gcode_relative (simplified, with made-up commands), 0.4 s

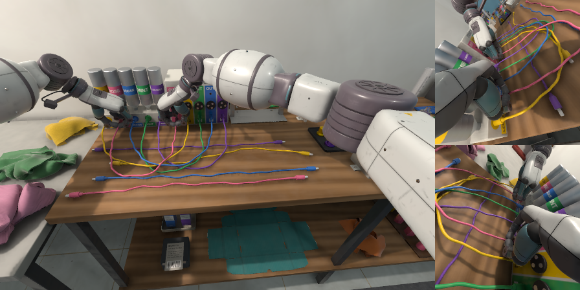R 928 99 831, 16 -7 -99, 21 98 -3, 0, tips 24 48 134, 28 65 136, 9 57 78. L 928 312 836, 21 1 -98, -14 99 -2, 0, tips 24 -49 134, 28 -67 136, 9 -54 88. Base. Head -5 38. Camera 262 -8 1248, 78 -6 -62, -8 -100 0

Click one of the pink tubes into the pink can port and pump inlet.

T1 G91 G1 X4.5 Y0.2 Z0.1 A0.0 B0.0 C0.0 S0.1
T1 M100 (thumb) -0.1 -0.8 1.0
T1 M100 (middle) 0.0 -1.0 0.1
T2 G91 G1 X2.2 Y-0.1 Z0.5
